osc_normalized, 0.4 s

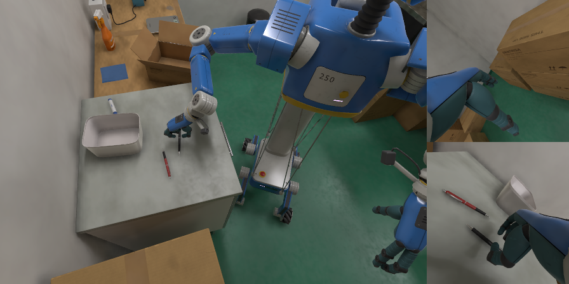R 351 -505 929, 0 0 -100, 33 -94 0, 12, tips 17 28 107, 17 66 107, 6 43 74. L 603 99 1208, 0 0 -100, -100 0 0, 96, tips 15 12 123, 21 -106 124, 4 -106 125. Base. Camera 795 -248 1731, -50 -12 -86, -30 95 4

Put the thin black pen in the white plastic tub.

[0.006, -0.016, -0.142, 0.000, 0.000, 0.000, 0.75, 0.000, 0.000, 0.000, 0.000, 0.000, 0.000, 0.000, 0.000, 0.000, 0.000, 0.000, 0.000, 0.000, 0.000, 0.000, -1.00, 0.000, 0.000, 0.000, 0.000, 0.000, 0.000, 0.000, 0.000, 0.000, 0.000, 0.000, 0.000]
